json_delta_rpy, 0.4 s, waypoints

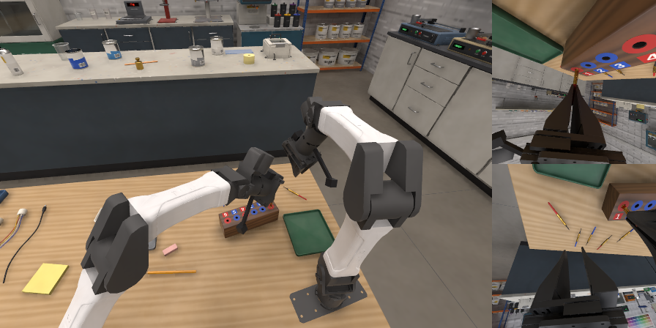R 376 -356 996, 38 13 -91, -27 96 2, 27. L 339 -245 943, 32 -70 -64, 90 43 -1, 4. Camera -80 -26 1503, 72 -23 -66, -31 -95 0

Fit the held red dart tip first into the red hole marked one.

{"right": {"position": {"x": 14.3, "y": 3.0, "z": -7.5}, "rotation": {"roll": -0.3, "pitch": 0.4, "yaw": -4.1}}, "left": {"position": {"x": 0.1, "y": 0.0, "z": -0.9}, "grip": 0.26}}
